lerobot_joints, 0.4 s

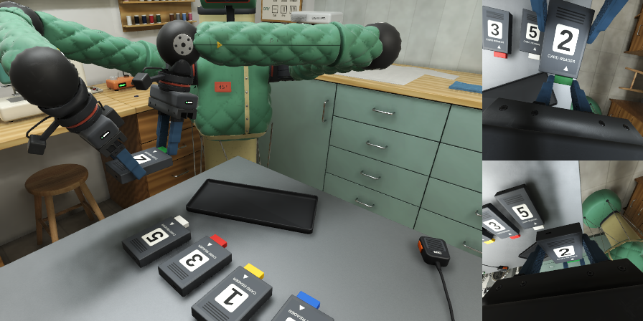R joints 120 43 -121 82 -40 87 -97, 836 -276 990, -28 38 -88, -80 -59 0, 70. L joints 105 12 -90 90 99 -79 25, 771 -207 995, 15 -21 -97, -81 -59 0, 33. Torso joints 475. Camera 1407 -122 1282, -88 10 -46, 12 99 -1
{"right_j1.pos": 120.3, "right_j2.pos": 42.8, "right_j3.pos": -120.9, "right_j4.pos": 81.9, "right_j5.pos": -39.5, "right_j6.pos": 87.0, "right_j7.pos": -96.6, "right_grip.pos": 63, "left_j1.pos": 105.5, "left_j2.pos": 12.1, "left_j3.pos": -90.1, "left_j4.pos": 89.6, "left_j5.pos": 98.5, "left_j6.pos": -79.1, "left_j7.pos": 24.5, "left_grip.pos": 30, "t1.pos": 474.6}

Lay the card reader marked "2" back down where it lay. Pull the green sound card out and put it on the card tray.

{"right_j1.pos": 120.3, "right_j2.pos": 42.7, "right_j3.pos": -120.9, "right_j4.pos": 81.9, "right_j5.pos": -39.4, "right_j6.pos": 86.9, "right_j7.pos": -96.4, "right_grip.pos": 53, "left_j1.pos": 105.5, "left_j2.pos": 13.2, "left_j3.pos": -89.9, "left_j4.pos": 91.2, "left_j5.pos": 98.5, "left_j6.pos": -79.1, "left_j7.pos": 25.0, "left_grip.pos": 20, "t1.pos": 474.6}
